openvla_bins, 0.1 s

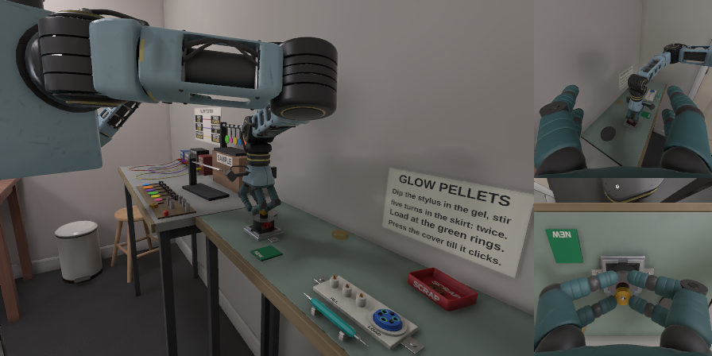R -24 95 731, -2 97 23, -55 -20 81, 9, tips 19 -13 109, 19 12 109, -19 15 110, -19 -15 110. L -222 -260 826, 88 24 -41, -46 23 -86, 112, tips 19 66 131, 19 -66 131, -19 -66 131, -19 66 131. Base. Camera 316, 2 -97 -22

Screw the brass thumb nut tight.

128 128 128 128 128 128 28 128 126 128 128 131 128 128 130 128 128 127 127 128 128 128 128 128 128 255 128 128 128 128 128 128 128 128 128 128 128 128 128 128 128
